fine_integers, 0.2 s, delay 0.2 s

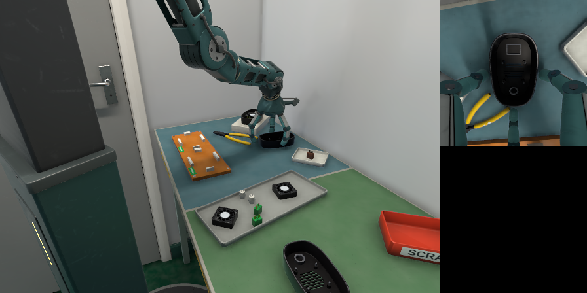R 538 -2 831, 0 1 -100, -91 -40 0, 100, tips 0 -58 152, 50 29 153, -50 29 153. Base. Camera -208 -451 1210, 66 61 -43, 66 -75 -4
53820,-213,83095,-26282,17104,12,9980,0,-5815,15228,5042,2911,15296,-5042,2911,15297,0,0,0

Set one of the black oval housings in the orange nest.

53772,-216,82836,-26277,17093,-11,8419,0,-4846,15228,4231,2404,15238,-4230,2404,15239,-19,0,-5
